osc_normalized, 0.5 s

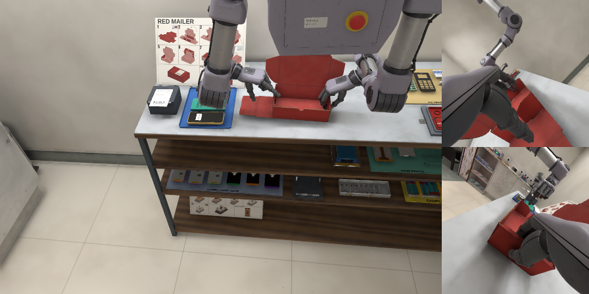R 294 -97 40, 1 20 -98, -2 98 20, 6, tips 15 39 123, 22 60 124, 5 59 124, -12 43 56, -28 40 51. L 286 153 102, -2 -48 -88, 25 85 -47, 72, tips 15 12 123, 26 -105 125, 5 -44 74, -11 -40 66, -27 -38 60. Base. Camera -861 133 987, 69 14 -71, 10 -99 -9

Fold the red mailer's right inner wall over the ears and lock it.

[0.012, -0.009, 0.024, 0.000, 0.000, 0.000, 0.86, -0.006, -0.094, 0.033, 0.000, 0.032, 0.011, 0.000, 0.033, 0.008, 0.000, 0.000, 0.007, 0.000, 0.000, 0.000, 0.000, 0.000, 0.000, 0.000, 0.000, 0.000, -0.50, 0.000, 0.000, 0.000, 0.000, 0.000, 0.000, 0.000, 0.000, 0.000, 0.000, 0.000, 0.000, 0.000, 0.000, 0.000, 0.000, 0.000, 0.000]
